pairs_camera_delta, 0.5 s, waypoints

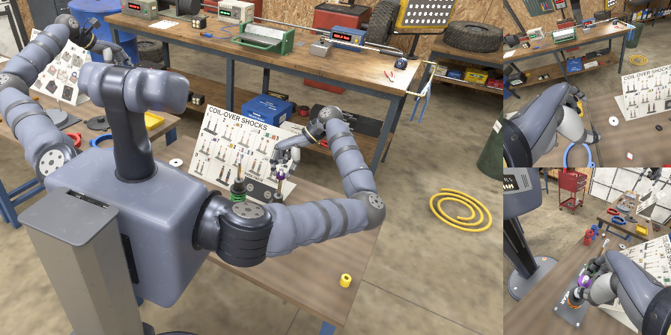R 93 18 1087, -18 95 25, -94 -24 24, 12, tips 16 28 124, 16 65 125, 7 45 63, -10 43 56, -22 42 50. L -462 -344 1267, 36 84 41, -40 53 -75, 47, tips 15 -4 124, 15 -89 125, 6 -43 74, -10 -40 66, -21 -39 59. Base. Camera 1687, 5 -80 -60

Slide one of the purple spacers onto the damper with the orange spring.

R: position x=-4 y=+56 z=+41 rotation rx=+0.1 ry=+0.0 rz=+0.0 grip=-12 thumb thumb_x=+1 thumb_y=+11 thumb_z=-3 index index_x=+1 index_y=-11 index_z=-3 middle middle_x=+0 middle_y=-1 middle_z=+0 ring ring_x=+0 ring_y=-1 ring_z=+0 little little_x=+1 little_y=+0 little_z=+0 | L: position x=+0 y=+0 z=+0 grip=+1 thumb thumb_x=+0 thumb_y=+1 thumb_z=+0 index index_x=+0 index_y=+0 index_z=+0 middle middle_x=+0 middle_y=+0 middle_z=+1 ring ring_x=+0 ring_y=+0 ring_z=-1 little little_x=+0 little_y=+0 little_z=+0 | base forward=+0 left=+0 turn_left=+0.0
